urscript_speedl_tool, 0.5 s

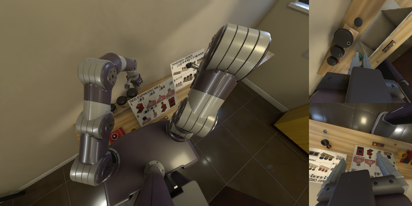R 248 535 374, 0 100 0, -56 0 -83, 94. L -130 631 451, 2 100 2, 85 -1 -53, 12. Base. Camera 934, 0 89 46, 100 0 0

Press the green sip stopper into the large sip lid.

speedl(in_tool([-0.001, 0.000, 0.000, 0.00, 0.00, 0.00]), a=5) # right
rq_move(0) # right
speedl(in_tool([-0.003, -0.101, 0.165, 0.00, -0.06, -0.10]), a=5) # left
rq_move(255) # left
set_base([0.000, 0.000, 0.000])
